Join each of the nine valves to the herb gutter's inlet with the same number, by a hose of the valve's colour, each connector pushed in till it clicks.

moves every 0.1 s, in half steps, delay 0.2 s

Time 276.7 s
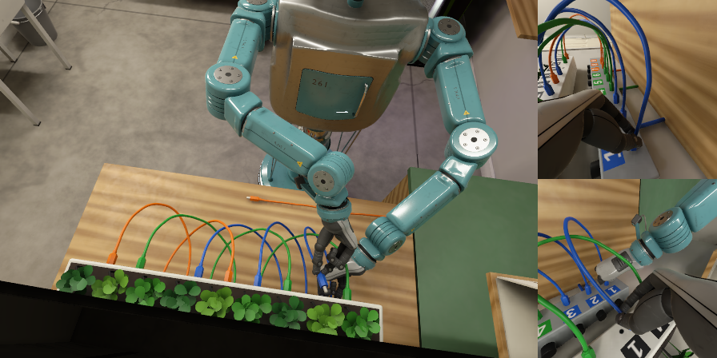C564 R538668281458556429586550488000t515538624i516557625m507544566e487628364 L549709268496565424600500495000t517467626i517450625m506455563e624649347

hold
hold
hold
Rt501507498i501493498 L509500479t499476492i503516493m500500501
Ri501492498m500500499 L507500486498498500500t498486496i501504498m500501505e508508502
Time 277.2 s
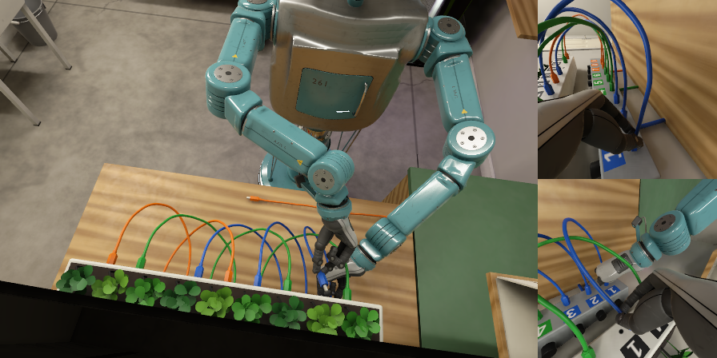C564 R538668281458556428586550488000t515538624i516557625m507544566e487628364 L549708268496566425600500494000t518468626i517451625m506455563e623649347

Rm500500498 L506500492t498498498i499491500m500499507
L502500498500500502500t497502498i498487500m500501510
Rm500500498 L498498504t497504498i498487499
R500500500500500498500t501508498 L497494512t497504499i498488500m500500502
R500498500504500494500 L503484518500502500500i499495500m500500501
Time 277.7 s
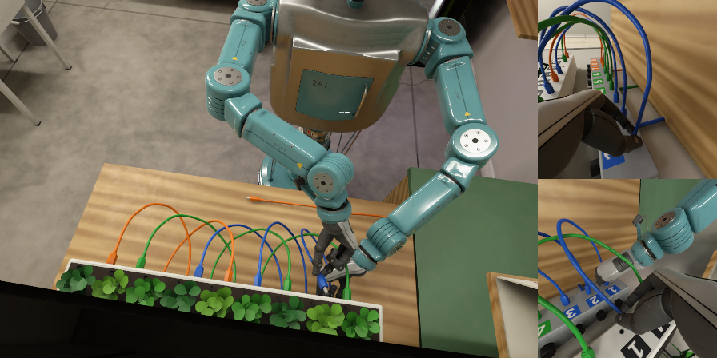C564 R538668280458556429586550488000t515537624i516556626m507545564e487629364 L550708268496566425600500495004t517468625i516442625m506456571e624649347

R500498500507502488500 L511474521500504500500i500500501m500500501
R498498498511502479500 L524472529498510500500t500499500
R496500498514504473500 L538478540498512500500
R496498496518504469500 L547484545
R496498496520504469500 L549484543502498500500
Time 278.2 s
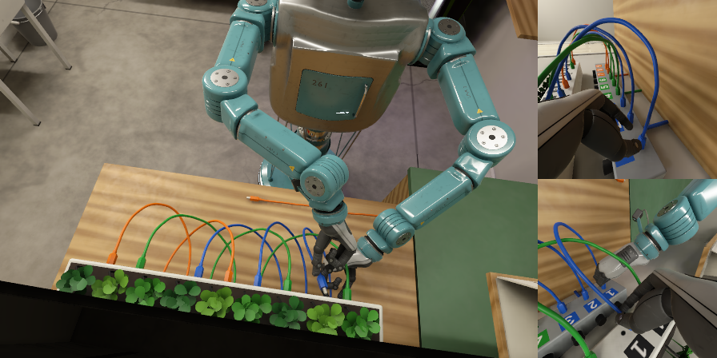C564 R538668280464565433591540490000t515538624i516556626m507545563e485630364 L553703274492565424599500490009t515470624i515436626m506456574e632647347

R494500496518504469500 L555482541506484500500
R494500498518504469500 L565478540510472501500
R494500498516504471500 L568472536512466501500
R496500498514504473500 L564468530512464501500
R496502496513504477500 L556464525512464501500
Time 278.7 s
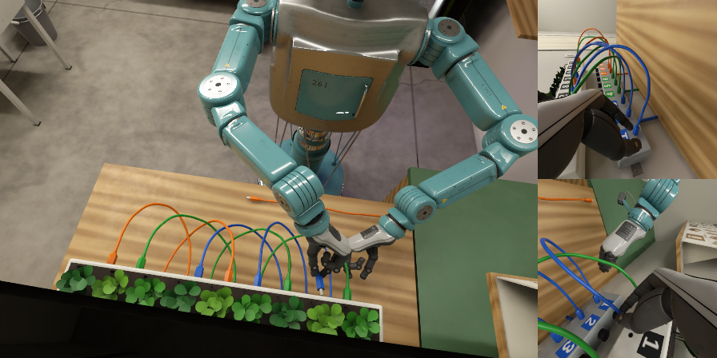C564 R537669280483583447599515491000t515538624i516556626m507545563e484634364 L568698285501568427600501502008t515470624i515436626m506456574e651649354

R496500496513502479500 L551460521514464503500
R498500498511502481500 L549454517514464505500
R498500498511502481500 L547452517514466505500
R496502498509502483500 L543452515512468503500
R496502498509502485500 L539456512512470503500
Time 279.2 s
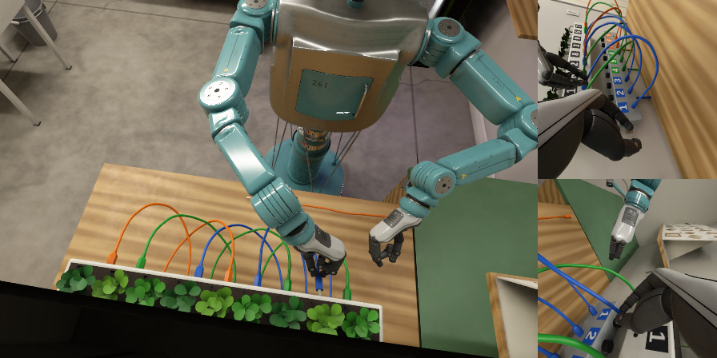C564 R537669280499590457599496489000t515538624i516556626m507545563e484638363 L583688292520577439594502534008t515470624i515436626m506456574e661647359

R498502500507502490500 L531466508510476503500
R500500500506500492500 L520478507506484502500
R500500500502500496500 L510488503502490500500
hold
hold
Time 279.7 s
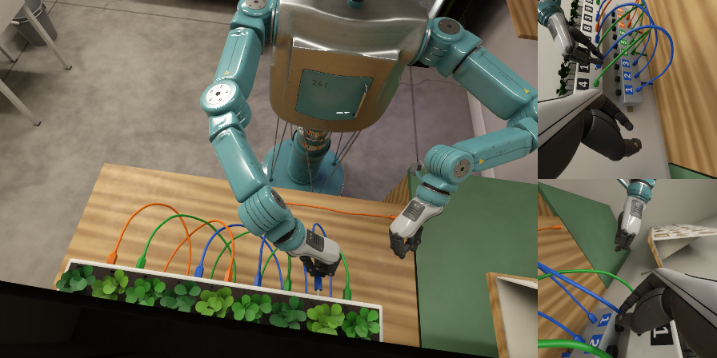C564 R536670280509592463598486488000t515538624i516556626m507545563e485640363 L592679295530582451585501553008t515470624i515436626m506456574e664642361

hold
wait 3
R500498502
hold
hold
hold
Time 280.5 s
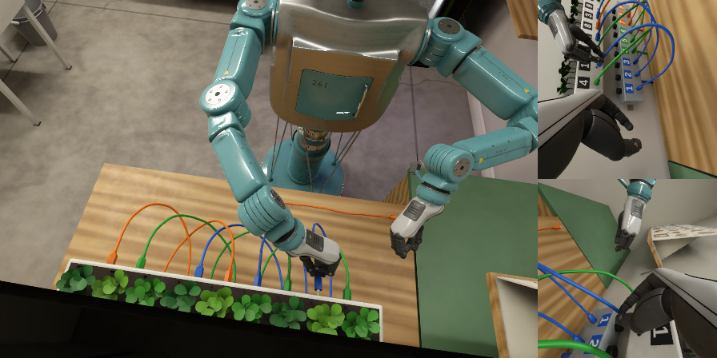C564 R537669280509592463598486487000t515538624i516556626m507545563e485640363 L592679295531582452584501554008t515470624i515436626m506456574e663641361

R498500496
R494500494
R494498492
R497498490
R499498490
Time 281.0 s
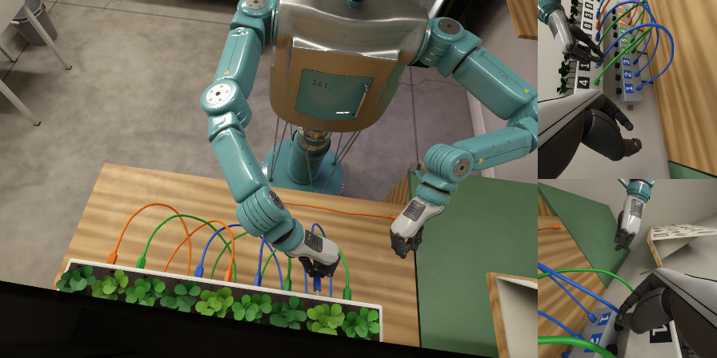C564 R536669279509592463598486487000t515538624i516556626m507545563e485640363 L592679295531582452584501554008t515470624i515436626m506456574e663641361

R502498492
R500496492
R500496494
Rt501510497i502490497
R500500496t501512496i502489496
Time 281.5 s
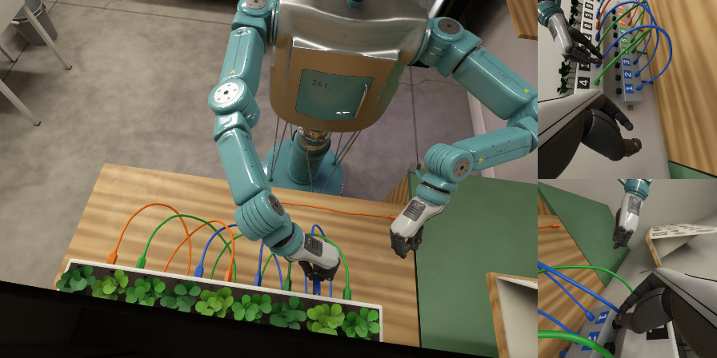C564 R536668278509592463598486488000t515538624i516556626m507545563e490638362 L592679295531582452584501554008t515470624i515436626m506456574e663641361

Rt501514496i502487495
Rt501516495i502485494
R498500496t501517494i502484493m500501499
Rt501518493i503482492
hold
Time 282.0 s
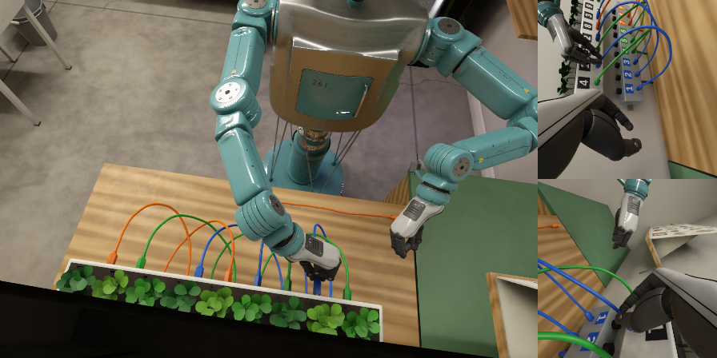C564 R536668277509592463598486488000t516539624i516556626m507545563e491638362 L592679295531582452584501554008t515470624i515436626m506456574e663641361

Ri503482493
hold
R500498496
R500496494
R500494494496502500500
R500496492494502500500
R495498490492502502500
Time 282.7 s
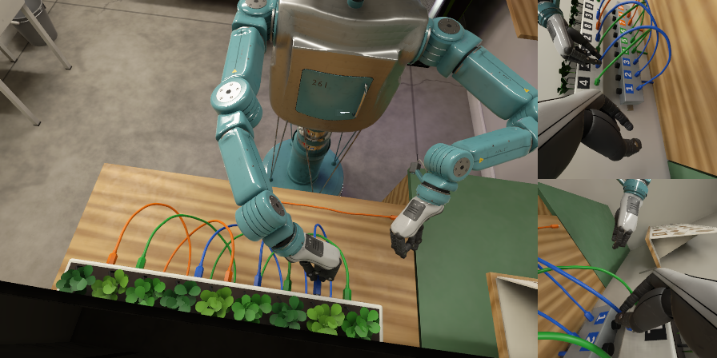C564 R536668277509593463598486488000t515539624i516556626m507545562e491637362 L592679295531582452584501554008t515470624i515436626m506456574e663641361

R495500488488502503500
R497502490
hold
hold
hold
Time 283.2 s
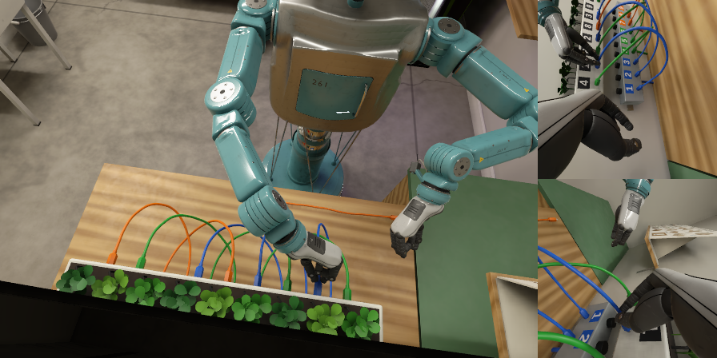C564 R536667277507590457598486488000t515538624i516556626m507545562e488638363 L592679295531582451584501554008t515470624i515436626m506456574e663641361

hold
hold
R496504492486504501500e464506506
R496506494474506504500
R492508496466506504500
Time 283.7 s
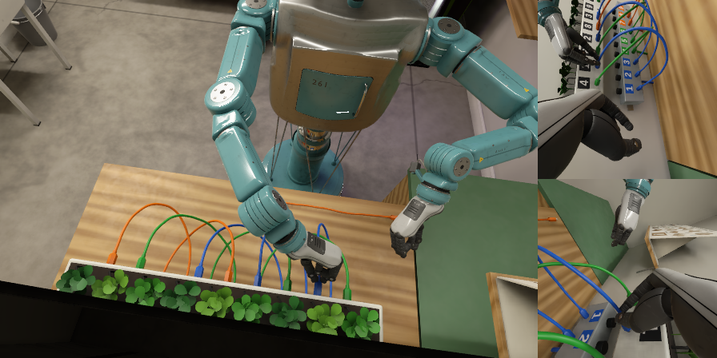C564 R536667276507590457598486487000t515538624i516556626m507545562e488638363 L592679295531582451584501554008t515470624i515436626m506456574e663641361

R494510496464506504500
R496510496462506504500
R496508496464504504500
R496506494470504504500
R496506494478504503500
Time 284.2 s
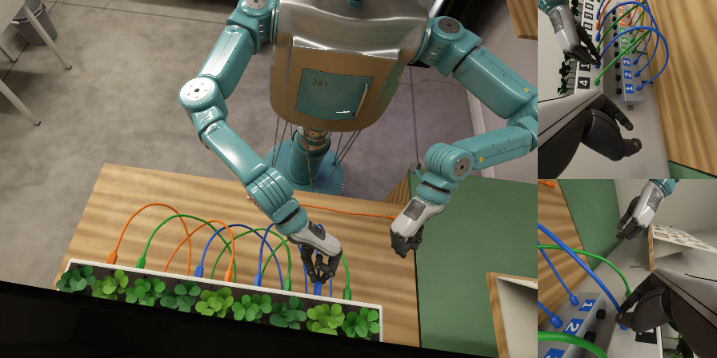C564 R536668277501573432598486487000t515538624i516556626m507545562e472643367 L592679295530582451584501554008t515470624i515436626m506456574e663641361

R496504492486502501500
hold
hold
R493502486
R491504481
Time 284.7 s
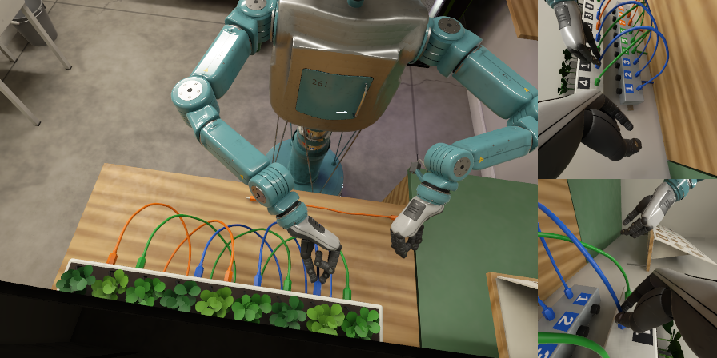C564 R536668277499564423598486487000t515538624i516556626m507545562e467645370 L592679295531582451584501554008t515470624i515436626m506456574e663641361

R488504475
R488504471
R486502467
R488506469
R486506471
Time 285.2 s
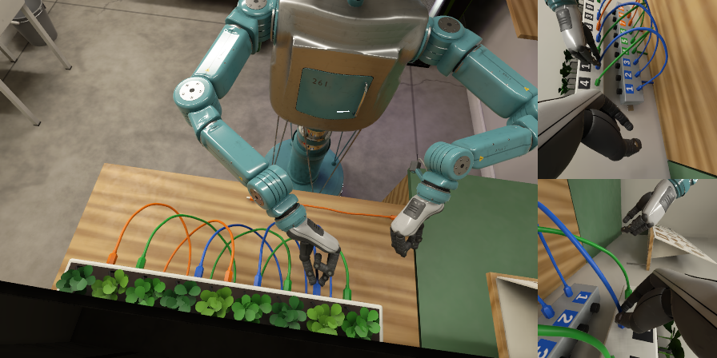C564 R536668275500564423598486488000t515538624i516556626m507545562e468645369 L592678296531582451584501554008t515470624i515436626m506456574e663641361

hold
hold
hold
R489508479t501516494i503485494m500499501e502494498 Li500503499
R491506485t500507497i501493497m500500502 Lt501494499i501508498m500500498
R493506488500502502500t500497499i500503499m500497507 Lt500499500i500503499m499500500
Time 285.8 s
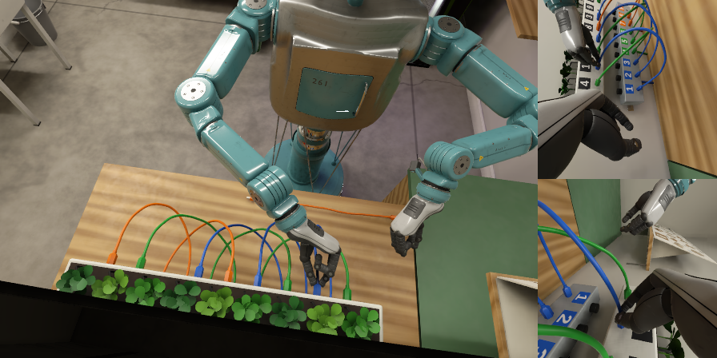C564 R536668275500564423598486488000t516538624i516556626m507545562e469645369 L592678296531582451584501554008t515470624i515436626m506456574e663641361

R496504494500500500500t499493500i498507500m500499510 Lt501493498i501507498m500500498
R500502502t498492501i498507500 Lt500502501i499496501m500500501
R503498510t498492501i498506500
R503486516t499497500i499503500m499500502
R501476522t500499500i500500501m499500502
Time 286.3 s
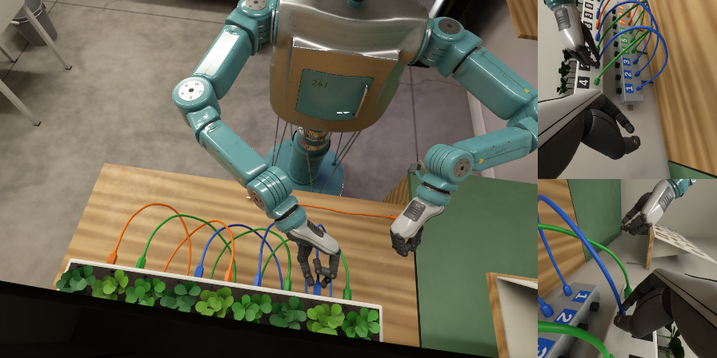C564 R535668275500564423598486488004t516533624i516561625m507543572e467644369 L592679295531582452584501554000t516465623i516443624m506456573e663641361

R500480540t500501500i500499500 Lt500501500
R502490562500502500500
R503496584t500501500
R506498598
R506500604
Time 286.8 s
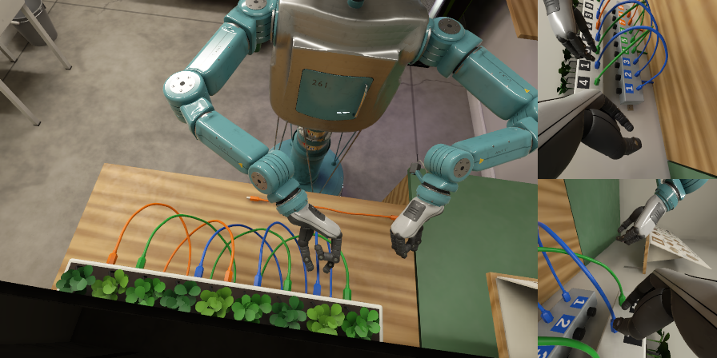C564 R536664284499564423598486487008t515530624i515563625m506544574e461642372 L592679295531582452584501554007t515469624i515438625m506456574e663641361

R508502608
R506506608502502502500e466508528 L502506506500498500500
R500514606502508502500e469510526 L505512512500496500500
R490532593504518502500 L509524523500490498500
R480548575506530500500 L514532533498486496500
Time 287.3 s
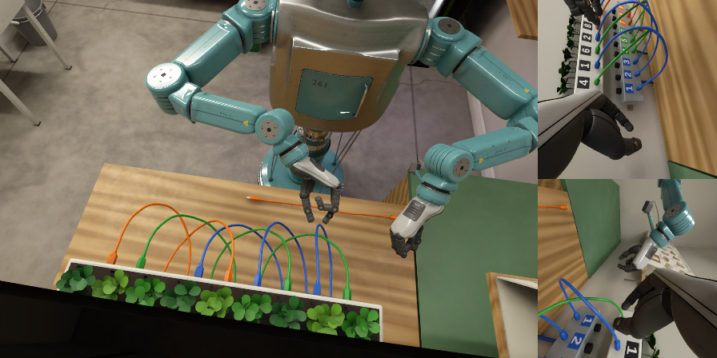C564 R537664311498563423598486486008t515531624i515563625m506544575e450645380 L592679295531582452584501554007t515469624i515438625m506456574e664641361

R473554554506536500500 L516538539496482496500
R472556538506538502500 L516540541496482496500
R472556530506538502500 L516542541498482496500e504514504
R470558528506538502500 L518542541498482496500
R469558526506538502500 L519542543498480496500
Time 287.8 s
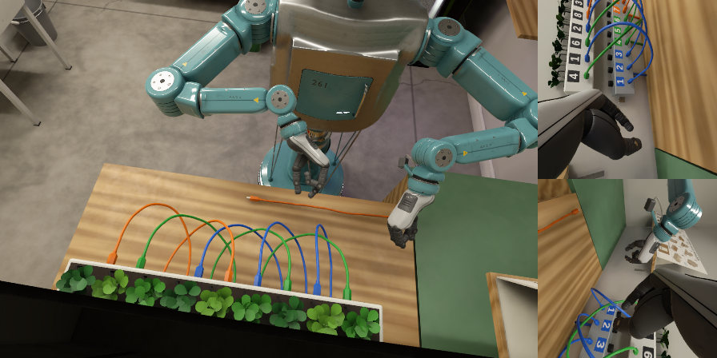C564 R531675329479566428591487461007t515531624i515563625m506544575e448653383 L596687304539580454576500565007t515469624i515438625m506456574e665646362

R469558526506538502500 L517542543498480496500
R469558526506538502500 L517542543498482496500
R467558524504538502500 L517542543496482496500
R467556524504538502500e520536501 L517542543496482496500
R467556524506538502500e520534503 L516544541498482496500
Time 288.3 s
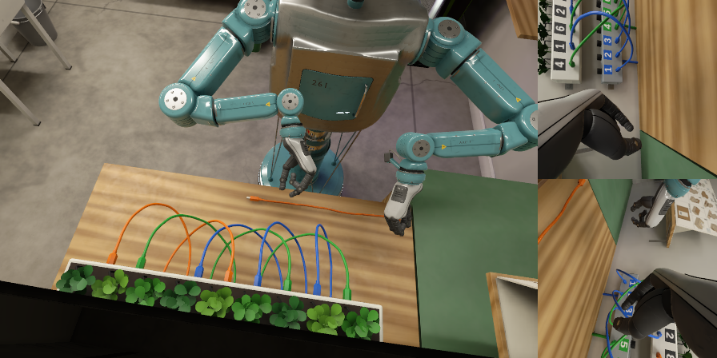C564 R522690337456569443573491432007t515531624i515563625m506544575e454665382 L601698315548578460564500577007t515469624i515438625m506456574e665651363

R469558524506536502500e520536505 L518544541498480496500
R467558524506536502500 L518542541498480496500
R469556524504536500500 L516542539498482496500
R471558524506536500500e515496485 L514542537498484496500
R473566520506532502500e517450457 L514552535498484496500e484534501
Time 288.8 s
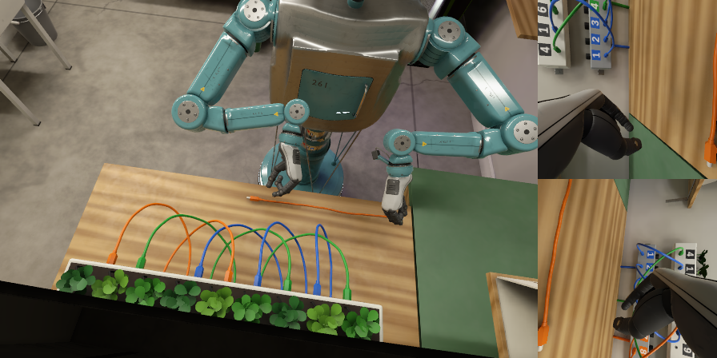C564 R513706344439571465546495411007t515531624i515563625m506544575e458675384 L606709327557575466550501586007t515469624i515438625m506456574e663660363

R473570514504530502500e520450459 L514562533498486496500e482536503
R481564511502520500500e517484481 L511560521498490498500
R492550506 L505548510
R498528502 L500528502
hold
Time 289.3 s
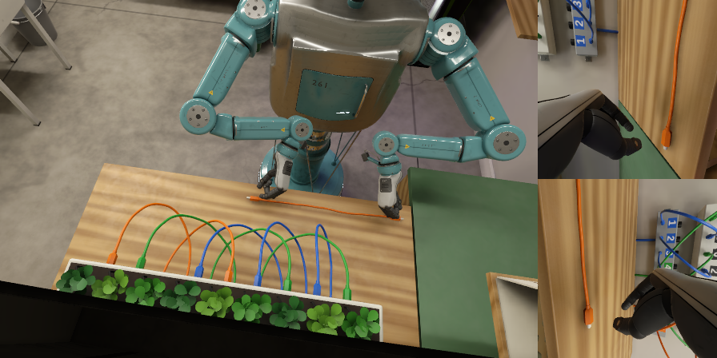C564 R506722350432572484521498402007t515531624i515563625m506544575e463670378 L610723335563573472539501592007t515469624i515438625m506456574e659669364

hold
R502500500 L500500500
hold
R502510498500502504500 L500508502498502496500
R504522498498506508500 L498518506495504490500
R506534500499506514500e554486465 L496532508493504484500
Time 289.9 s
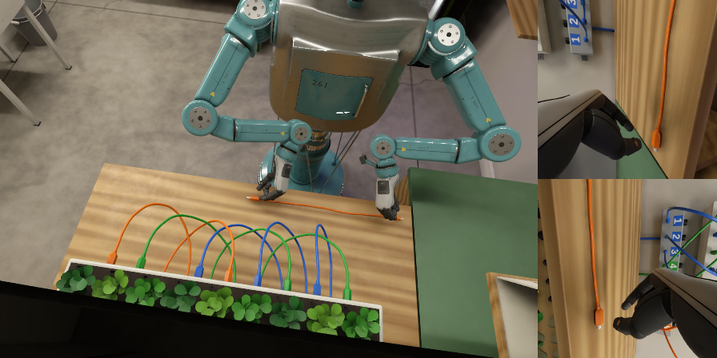C564 R506726350432572485520498402007t515531624i515563625m506544575e463671379 L610727336563573473538502592007t515469624i515438625m506456574e659671365

R504542500497506520500e581460443 L496540506491504479500
R502536496495504524500e587464451 L496540504491502477500
R502532498495502522500e576484469 L496532502491500479500
R500526500497500516500e553498485 L498526502493500486500
R500522500498500508500e526508496 L500524500498500494500
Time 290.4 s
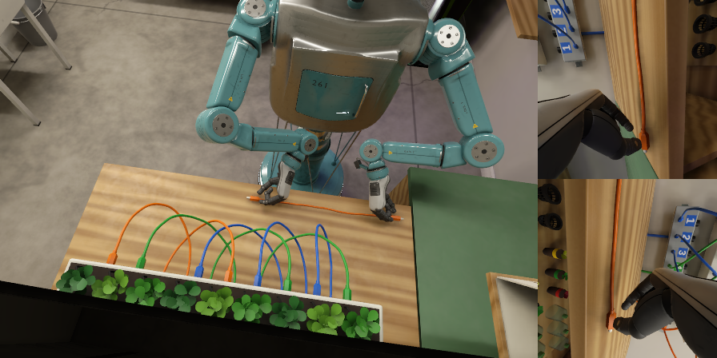C564 R507734350422561486516499401007t515531624i515563625m506544575e478668370 L610734337572560466541502591007t515469624i515438625m506456574e651677364

R502514500e508508502 L500516500500500498500
hold
hold
R500504500t501503500i500498500 Lt501498500i500501500
Rt502507498i501494498m500500498 L500504500t501495500i500504500
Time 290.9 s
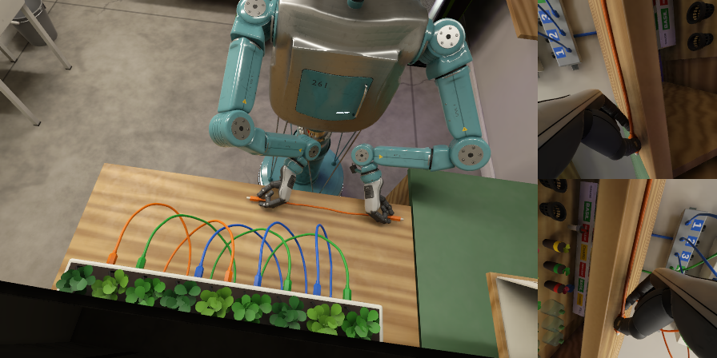C564 R507738349417554486516498401007t514531624i515563625m506544575e486668368 L609739337576554465541502591007t514469624i515438625m506456574e647681364

Rt503512497i502489497m500500497
R500506500t502512496i502488496 Lt501495500i501505500
Rt502508498m500500497 Lt501495500i501506500
Ri501493498m500500497 Lt501495500i501507500
R498502504m500500497 L502502502t501499500i501504499
R498496504i501492498m500500497 L504498502502502502500t501493498i501510497m500500499
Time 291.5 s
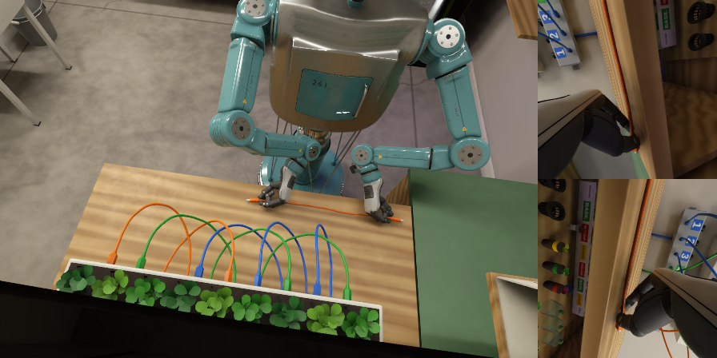C564 R506738349417554485516498401000t515539622i516558624m506544572e486668368 L609738337576554464541502591002t514465625i515440626m506456574e647681364

R498490502m500500497 L504492500t502488496i503515495m500500497
R498484500t501504499i501494498m500500497e500482494 L502484500t502486496i503516495
R498478500i501495499m500500497e505472490 L502478500t501490497i502511497m500500497
R498474500t501505499i501494498m500500497e507464488 L502474500t500489497i501511496m500500497
R498470500t500504499i500495499m500500497e507462488 L500470500t500488496i501513495m500500497e515502509
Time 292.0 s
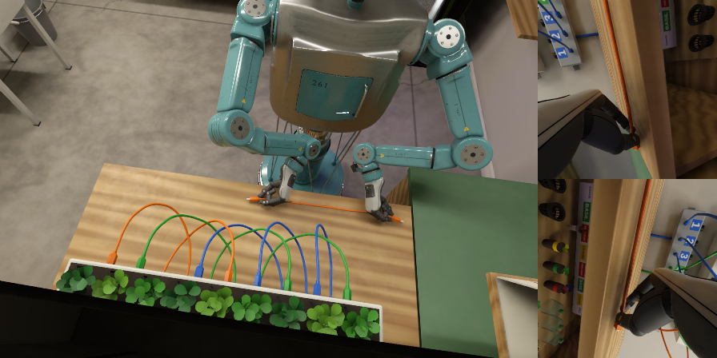C564 R506737350418555486516498401000t515538623i516557624m506544567e485667368 L609737337575555464542502591000t515462625i517444626m506456572e648680364

R498468500t500506499i501493498m500501498e507462488 L500468500t501486496i502514495m500500497e524526531
R500478500t500505499i501494498m500501498 L504478500m500500497e522526531
Rt500502500i500497499m500501499 Lm500500497e511512515
R498500500t500502499i500496499m500500501 Lm500500497
Rt500504499i501495499
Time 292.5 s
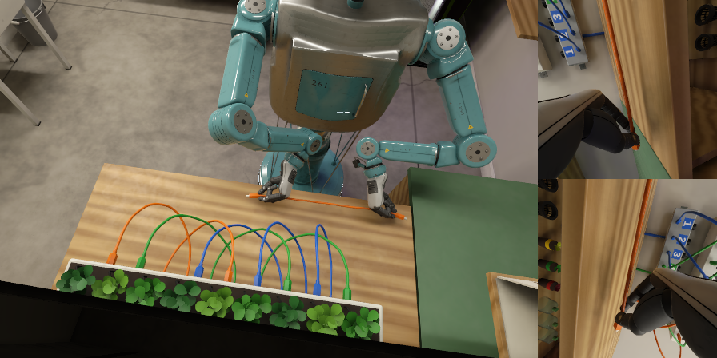C564 R507730350418555485516498401000t516539623i516557625m506545563e487658365 L609730337575555464542501591000t515462625i516444626m506456568e652682368

Rt500506498i501493498m500500501 Lt501486495i502515494m500500497 B500499500
Rt500507498i501492497 B501493500
Rt500508498i501490497m500500499 B502483500
Rt501509497 B504471500
B506460500
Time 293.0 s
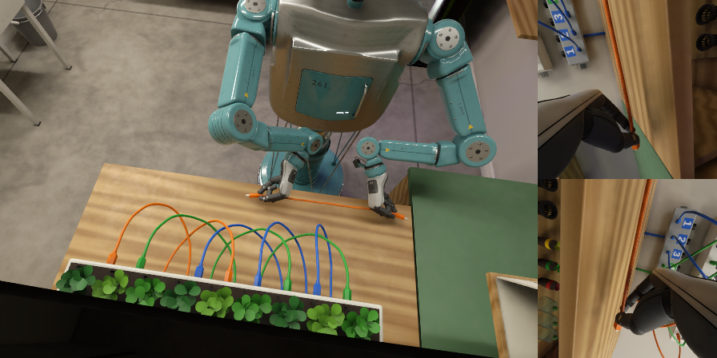C564 R506729350417555486516498401000t516538623i516557625m506545564e486658365 L609730337575555464542502591000t515461625i516443626m506456564e651682368

Ri502490497 B507450500
B508443500
B509439500
Rt500510497i501490496 B509437500
B509437500
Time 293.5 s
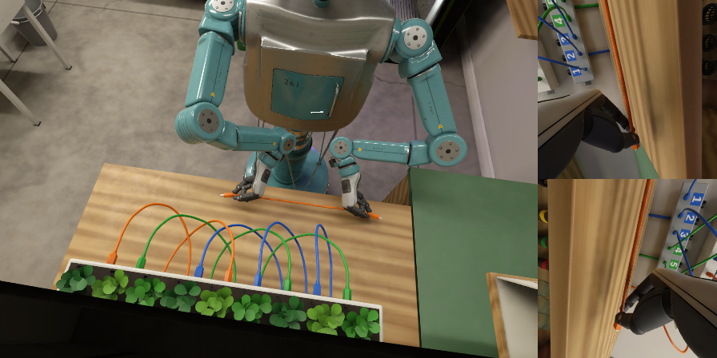C564 R483729349417555486516498401000t516538624i516557625m506545563e463658365 L585730337575555464542502591000t515461625i516443626m506456563e629682368

B509439500
B508445500
B506452500
B505462499
B504472499
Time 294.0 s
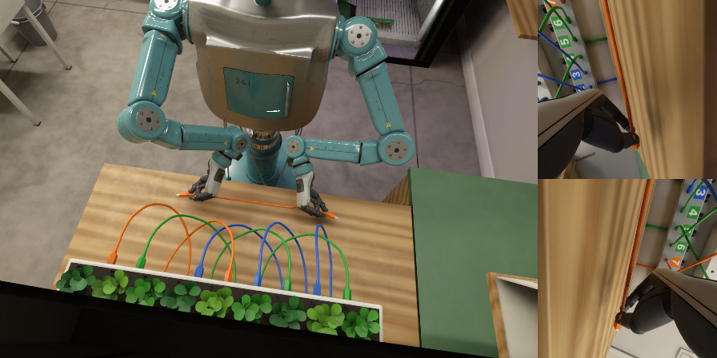C564 R449730349418555486516498401000t516539624i516557625m506545563e430658364 L551730336575555464542502591000t515461625i516443626m506456563e595682368

B503484500
hold
hold
hold
hold
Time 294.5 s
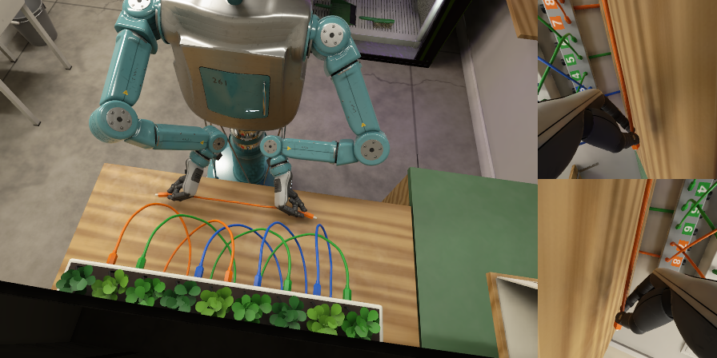C564 R435730349418555486516498401000t516539624i516557625m506545563e416658364 L538730336575555464542502591000t515461625i516443626m506456563e581682367

hold
hold
hold
R496490500502498494500 L490484501506502504500
R490478501503494490500 L478466499512506507500
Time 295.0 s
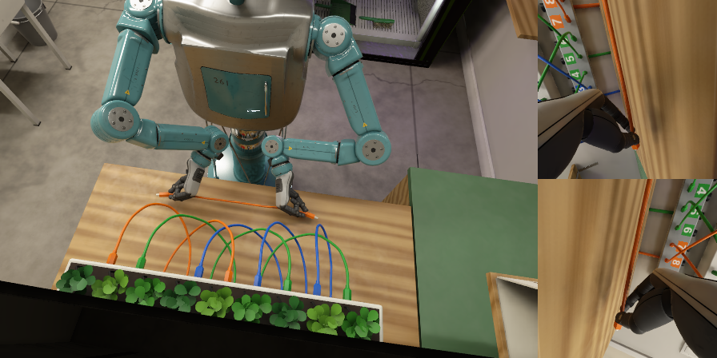C564 R436729349417555486516498401000t516539624i516557625m506545563e416658364 L539730336575555464542502591000t515461625i516443626m506456563e582682367

R482468499505484486500t500507497i501491497 L460446496516514507500t501489496i502514496m500499499
R474466498505474486500t500504499i501495499 L444436495518522505500t501492497i502510497
R466470494503468490500t500503499i501496499m500500501 L432436494516530499500t501493498i502509498m500500501
R462478494504466496500m500500502 L428442494512534495500t501491497i502509497e466468464
R463484492502464498500e428462530 L428446494510538493500t500492498i501508498e462466464
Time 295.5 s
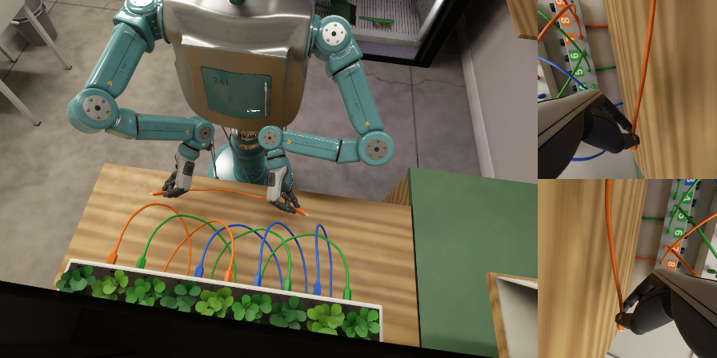C564 R432723348426563477530499404000t515538624i516557625m506545563e407649365 L529718335568563463553493585000t515463625i516444626m506455562e581678364

R467486490500464500500m500500502e418474541 L427448492510538491500m500500502e464466466
R471490490500464500500e421480547 L430448494509538489500e462468470
R481490489500462500500e423482553 L430446494507536490500t500491497i501509497e460466470
R491490490500462500500e425490559 L432446496507536490500e458464472
R497490488500462500500t500505499i500495499e431494560 L430446496505536488500t500490497e456462473
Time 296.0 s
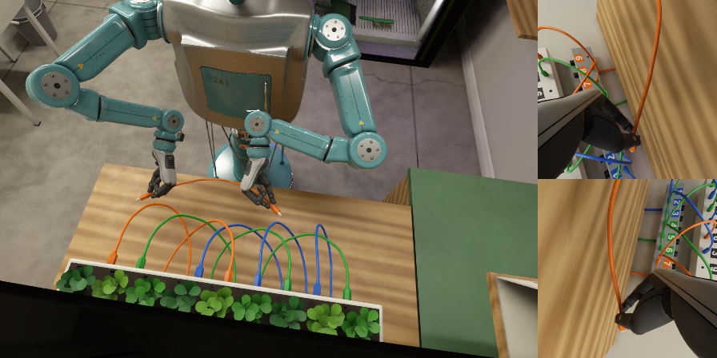C564 R424719345438564455559500419000t515538624i516557625m506545565e387639373 L509704333558562447577481561000t515463625i516444627m506456565e571670355

R503490488500462500500t500504499e441496558 L430446498505538488500t501488497i502510497e455458477
R509492487500464500500e453498551 L430444500505538488500t501487496i502512496m500500499
R515492485500464498500i501495498e465498544 L432442500505536486500t501486496i502513496m500500498
R519494485500464498500t500505498e470496538 L432442500505536486500t501485495i502514495
R521494483500466500500t500506498i501494498e476500532 L432442500503536486500t501484495i502515495m500499498
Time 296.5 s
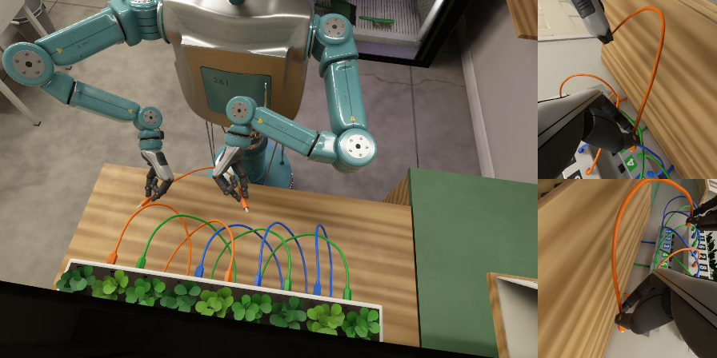C564 R425717341456564437583500443000t515537624i516557626m506545566e371638388 L490689332544559432590469531000t515463625i516444626m506456565e559659348

R523494481500466500500t500505499i500495499e480502527 L432440498503536486500i503515494
R520494473500468500500e485504521 L431442490503536484500
R518494463500470498500i501495499e489504515 L432444476503534484500
R514496441502470498500t500506498e496510504 L441454453503528488500
R509496419502472500500e507518490 L454466431504520492500
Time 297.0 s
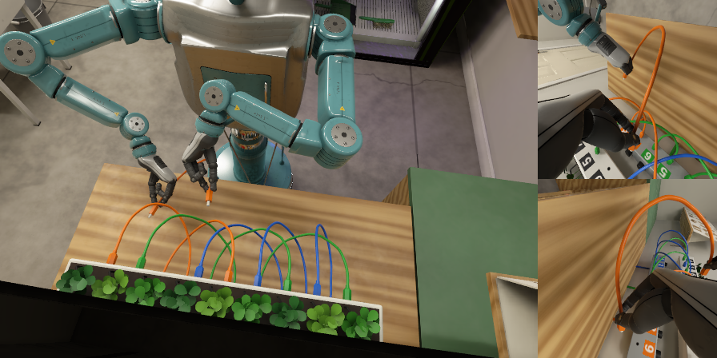C564 R431715335477564426596500471000t515537624i516556626m506545566e365638395 L472674330529556422589455500000t515462625i517444626m506455563e546647346

R500496402500482500500t500507498i501494498e518514473 L469482414502512496500
R492498396t500508498i501492498 L480494407
R490498396t501507498i501494498m500500499 L486500407
R488494401t500508498i501493498 L488500409
R489486413t500510497i501491497m500500498 L491502420
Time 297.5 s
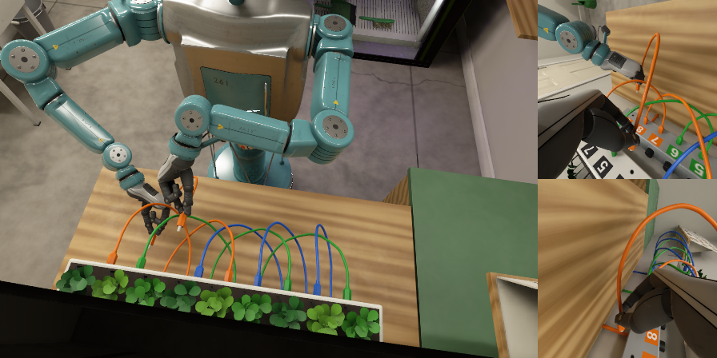C564 R432714312490564424599500487000t515537625i516556626m506545566e368641391 L462668310522556420586450488000t515462625i517444626m506455563e540641346

R492478428t501511496i502490496 L494504434
R495472446t501512496i502489496 L497506454
R496474462t500508497i501492497m500500499 L498506470
R497484480t500506498i500494498 L499504484t501486495i501514495
Rm500500501 Lt500490497i500511497
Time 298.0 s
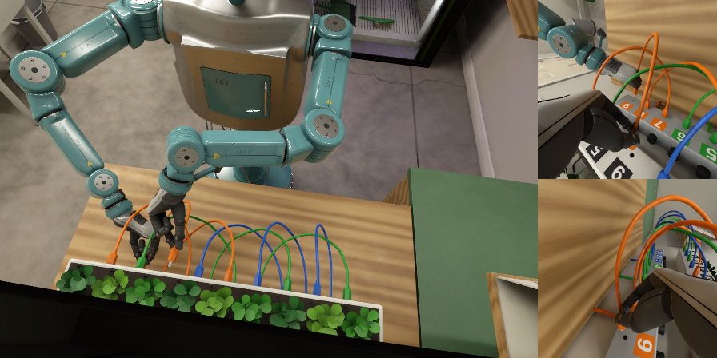C564 R430710292490564424599500487000t516538624i517556626m506545564e377640382 L460668293522556420586450488000t515462625i517444626m506455563e535641346

Ri501494498m500499502 Lt500491497i500509497m500501501
Lm500501502
Li502510497
Lm500500502
hold
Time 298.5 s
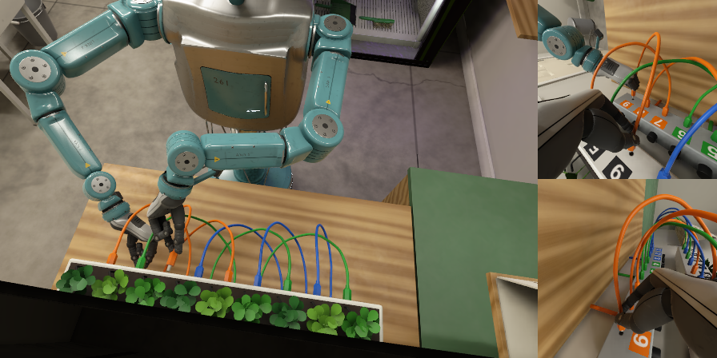C564 R430708291490564424599500486000t515538624i516556626m506544565e378639381 L460669292522556420586450488000t515462625i516444627m507455564e535641346

R502502500
hold
hold
hold
R502500496500498500500 L500502494498500500500
R501502490 L499502490498498500500
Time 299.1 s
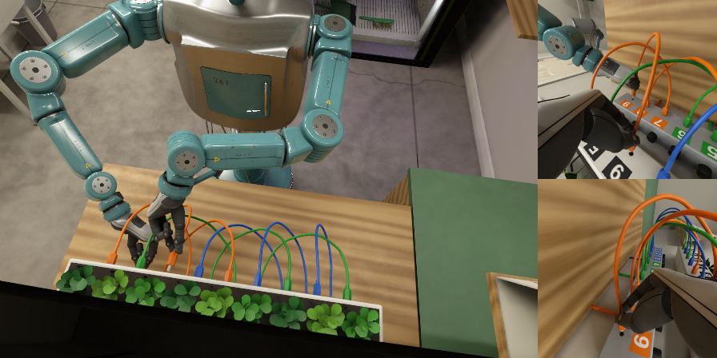C564 R430709291490564424599500486000t515538624i516556626m506544565e378639381 L460669292522556420586450489000t515463625i517444627m507455565e535641346

R501502488500498500500 L499502488
R499500488 L499500488
R499500490 L497500490
R499500490 L497500490
R497500490t500507498i501493498m500500501 L498498492
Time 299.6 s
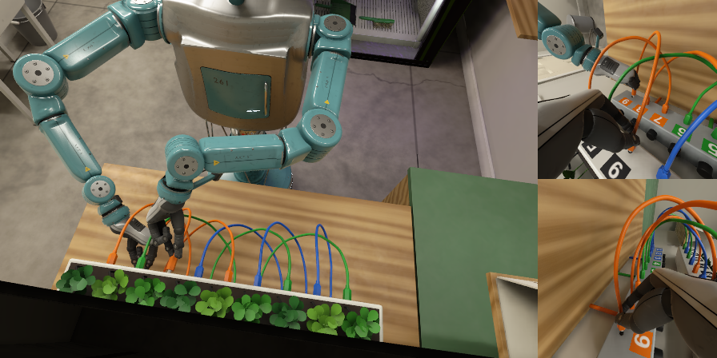C564 R430709288491564424599500488000t515538624i516556626m506544565e379640380 L460669289523555420586450490000t515463625i517444627m507455565e534641347

R495498490t500508498i501492498m500501500 L500496494
R493498488t500510497i501491497m500501499 L500496492t501489497i501511497
R493498486t500511497i501490497m500501498 L497496490t501487496i501512496m500500499
R493498484t500512496i502489496 L497496488t501486496i502513496
R493498482t500513496i502488496m500500498 L499498486t501485495i502514495m500500498
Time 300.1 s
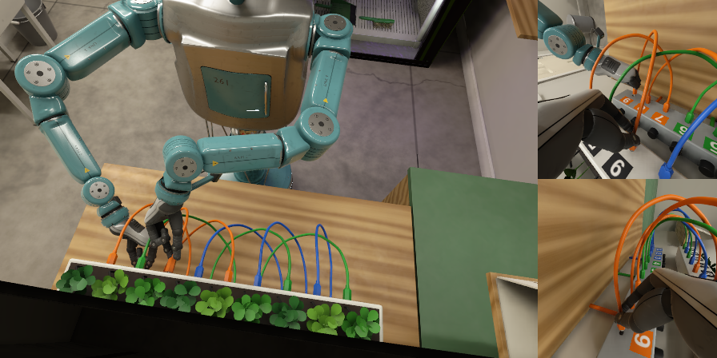C564 R430709288491565424599500488000t516538624i516556626m506545565e380641379 L459668288522555420586450490000t515463625i516445627m506455565e532641347

Lt502484495i503515495
Lt501483494i502516494
Lm500500499
hold
hold
